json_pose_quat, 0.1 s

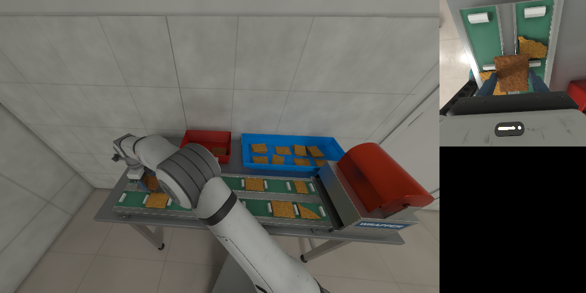R 165 666 103, 0 -1 -100, 90 43 0, 69. Base. Head 29 44. Camera -5 191 686, 63 36 -69, 49 -87 0
{"arm": {"position": [0.165, 0.666, 0.103], "rotation": [0.000, 0.533, 0.846, -0.003], "gripper": 0.069}, "base": [0.000, 0.000, 0.000], "head": [0.514, 0.761]}

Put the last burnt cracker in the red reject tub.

{"arm": {"position": [0.219, 0.645, 0.108], "rotation": [0.002, 0.533, 0.846, -0.004], "gripper": 0.067}}
